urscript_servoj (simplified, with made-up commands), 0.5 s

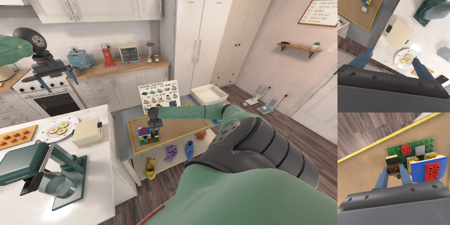R joints 21 60 -44 115 56 -86 74, 598 -386 98, 0 0 -100, 51 86 0, 31. L joints 98 18 -89 76 -84 95 -122, 899 -36 533, 0 0 -100, 0 100 0, 110. Torso joints 863. Camera 124 -63 847, 52 -51 -69, -70 -71 0
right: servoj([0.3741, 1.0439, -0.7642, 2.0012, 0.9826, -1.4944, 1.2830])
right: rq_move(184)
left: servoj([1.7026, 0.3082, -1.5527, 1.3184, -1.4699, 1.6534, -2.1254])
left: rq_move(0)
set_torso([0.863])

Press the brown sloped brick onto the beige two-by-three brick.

right: servoj([0.3729, 1.0414, -0.7654, 1.9986, 0.9817, -1.4940, 1.2828])
right: rq_move(255)
left: servoj([1.7024, 0.3073, -1.5528, 1.3164, -1.4699, 1.6535, -2.1264])
